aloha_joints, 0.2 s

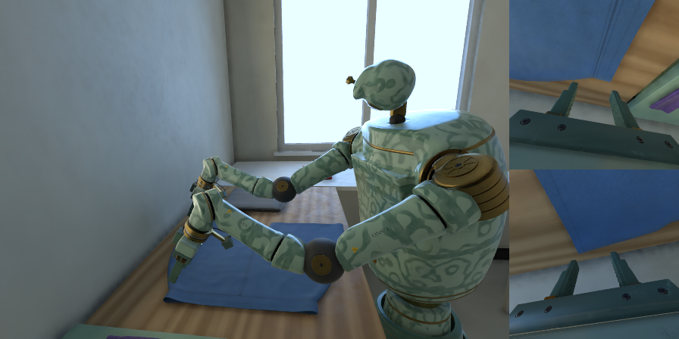R joints 71 -6 37 61 123 96 135, 727 -373 848, 47 -11 -88, 23 97 0, 55. L joints 68 -5 -30 62 46 -103 49, 709 48 855, 47 -10 -88, 22 98 1, 55. Torso joints 232. Base. Camera 531 719 1298, -5 -96 -26, -100 7 -5
[1.181, -0.081, -0.518, 1.090, 0.808, -1.793, 0.851, 0.50, 1.236, -0.104, 0.640, 1.064, 2.154, 1.684, 2.356, 0.50, 0.232, 0.000, 0.000, 0.000]

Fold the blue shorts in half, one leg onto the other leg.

[1.220, -0.096, -0.542, 0.951, 0.776, -1.666, 0.788, 0.50, 1.280, -0.070, 0.663, 0.902, 2.186, 1.561, 2.448, 0.50, 0.232, 0.000, 0.000, 0.000]
